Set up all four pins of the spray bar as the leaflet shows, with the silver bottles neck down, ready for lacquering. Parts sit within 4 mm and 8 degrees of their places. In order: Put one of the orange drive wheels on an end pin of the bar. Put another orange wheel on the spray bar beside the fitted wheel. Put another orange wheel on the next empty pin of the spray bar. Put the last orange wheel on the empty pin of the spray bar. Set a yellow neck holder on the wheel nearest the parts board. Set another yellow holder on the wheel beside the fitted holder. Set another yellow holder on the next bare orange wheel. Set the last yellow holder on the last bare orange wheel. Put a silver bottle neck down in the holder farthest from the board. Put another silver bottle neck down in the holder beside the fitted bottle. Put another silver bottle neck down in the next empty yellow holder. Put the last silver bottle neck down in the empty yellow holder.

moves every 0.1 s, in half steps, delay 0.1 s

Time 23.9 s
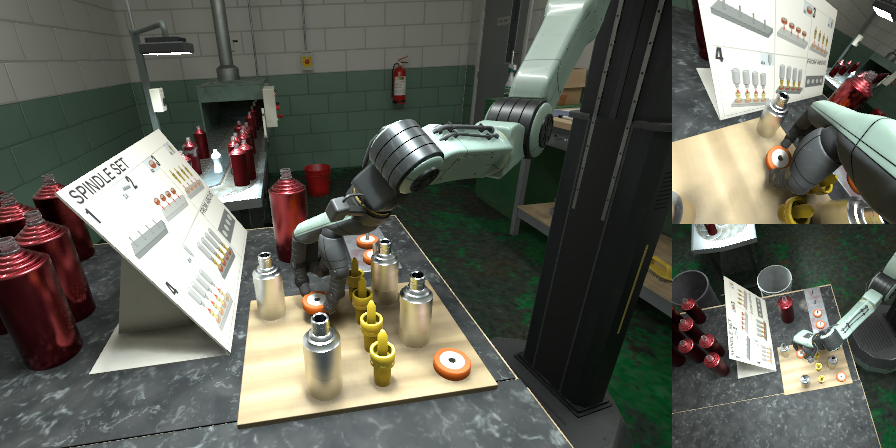C524 R489583374488598486432502574024t519526649i520584650m508553585r486548576e580533423

R513436536492500507500m500500496r500500497
R517448549493500509500m500500496r500501497
R520462563493498509500m500500496r500501497
R524472574493498509500
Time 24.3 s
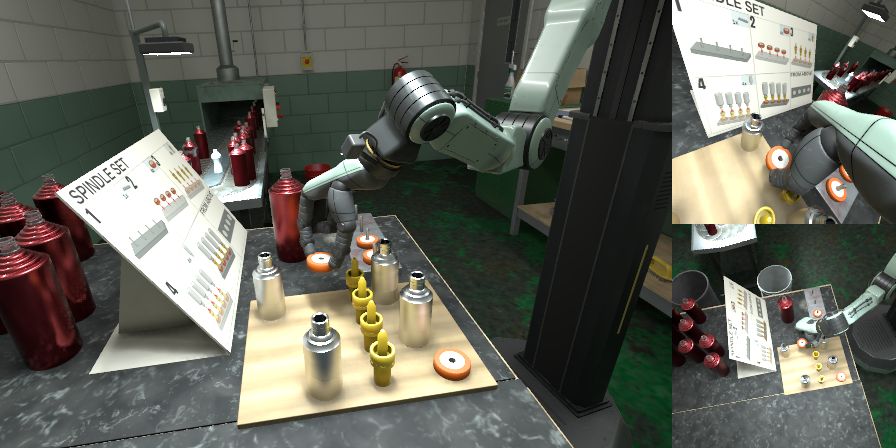C524 R492570383482596480432502573024t518526649i520584650m508553580r486549572e585541430

R527476590494498506500t504526494m500501497r500501497
R531484599498498505500
R530490604
R531496606504500499500r500502498
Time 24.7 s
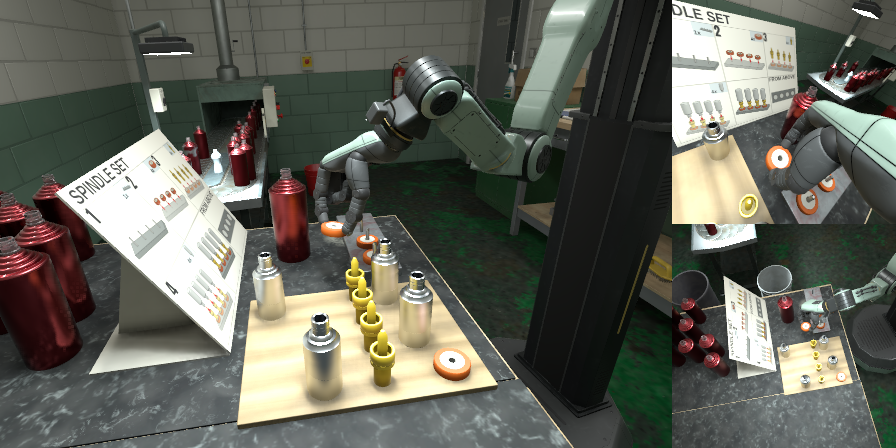C524 R498565403477594476430502572024t519526649i520584650m508554576r486550569e593551444

R533504605505500496500
R532510603507502495500
R529516602510502492500
R528522598509502490500
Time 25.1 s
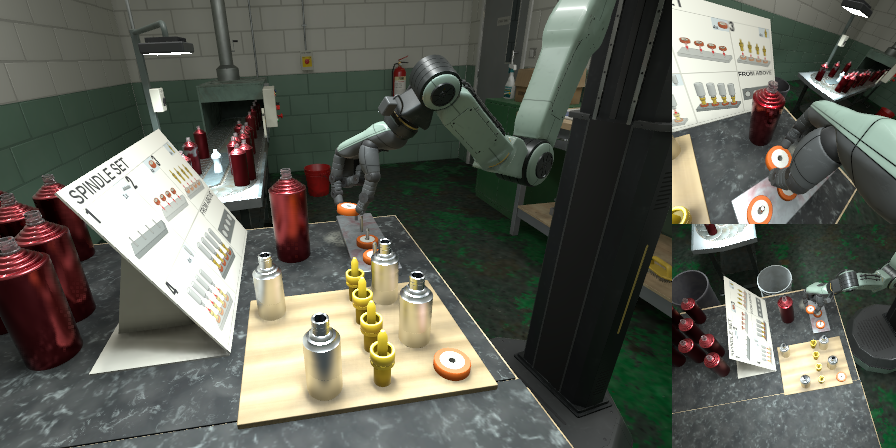C524 R505566427480596479431501572024t519526649i520584650m508554576r486552567e602558456

R525526591509504488500
R523528577509504488500
R513534550507502491500
R506534523505502496500
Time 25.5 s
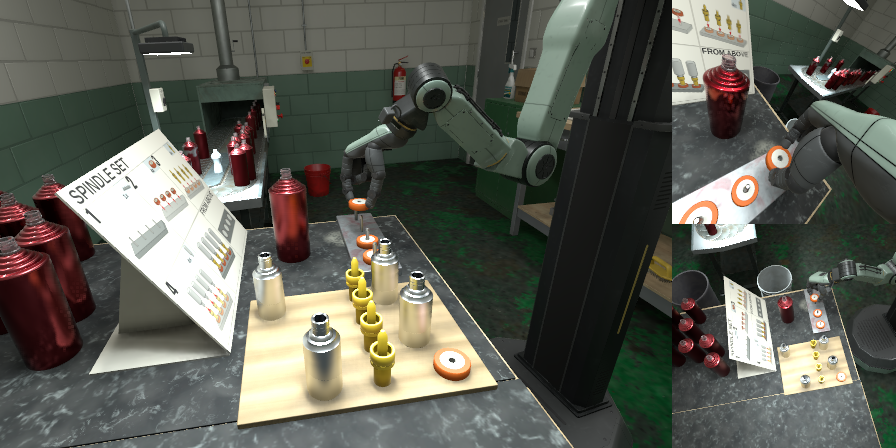C524 R510572445487598485432502573024t519526649i520584650m508554576r486552567e608561464

R503520508
hold
hold
R500504500497500499500
